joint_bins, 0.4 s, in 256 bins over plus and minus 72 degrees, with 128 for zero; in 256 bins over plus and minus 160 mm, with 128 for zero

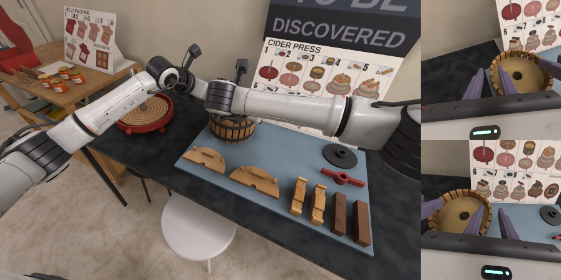R joints 87 0 -97 73 -142 91 101, 648 -22 128, 72 -32 -61, -40 -92 0, 38. L joints 60 30 -52 81 -131 55 13, 715 120 128, 70 -36 -62, -46 -89 0, 38. Torso joints 261. Base. Head 12 46. Camera 149 17 492, 68 14 -72, 21 -98 0

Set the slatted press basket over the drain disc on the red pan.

123 128 125 122 125 121 128 1 126 124 126 119 127 121 125 1 128 128 128 128 128 128
